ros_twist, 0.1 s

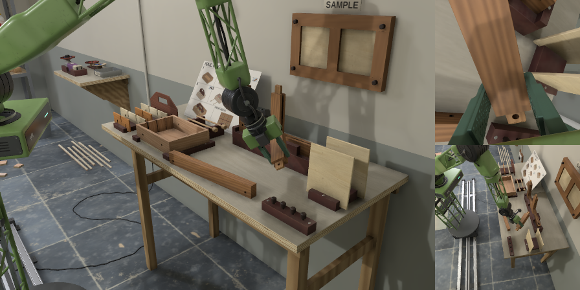R 915 -160 107, 54 -1 -84, 78 -36 51, 44. Base. Camera 512 -1160 609, 18 90 -39, 98 -21 -3

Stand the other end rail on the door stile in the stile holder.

twist: {linear: {x: 0.065, y: 0.016, z: 0.067}, angular: {x: 0.44, y: -0.44, z: -0.31}}
gripper: {position: 0.035}
cmd_vel: {linear: {x: 0.000, y: 0.000}, angular: {z: 0.00}}
